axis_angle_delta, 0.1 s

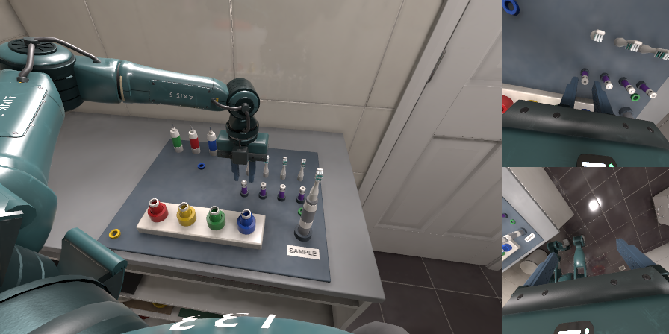R 395 -271 341, 0 0 -100, 0 -100 0, 110. L 459 254 78, 1 0 -100, 34 -94 0, 28. Base. Head 29 42. Camera 102 40 485, 65 36 -67, 48 -88 0

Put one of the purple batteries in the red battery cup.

right position: 0.0 0.0 0.0
left position: 0.0 0.0 -1.7; rotation: -0.72 0.69 0.07 0.1
base: 0.0 0.0 0.0
head: -0.1 0.0
